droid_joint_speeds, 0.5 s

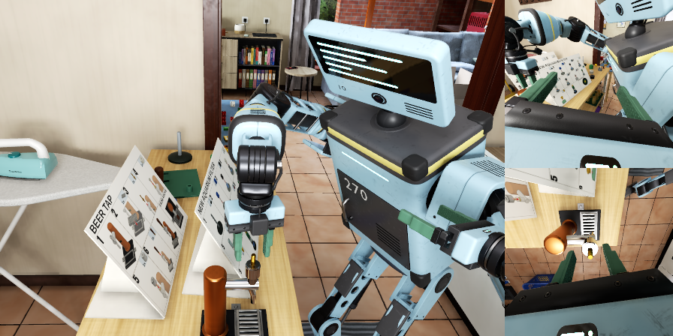R joints 137 -9 -107 57 -58 87 165, 520 85 241, 0 1 -100, -97 24 0, 50. L joints 28 51 41 134 -33 79 -39, 258 269 376, 3 -100 -7, -98 -1 -21, 110. Torso joints 445. Base. Camera 843 631 783, -44 -76 -48, -88 48 4

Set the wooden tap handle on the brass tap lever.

[0.21, 0.52, 0.09, 0.42, 0.01, 0.17, -0.31, 0.52, 0.00, 0.00, 0.01, 0.00, 0.00, 0.01, 0.00, 0.00, 0.000, 0.000, 0.000, 0.000]
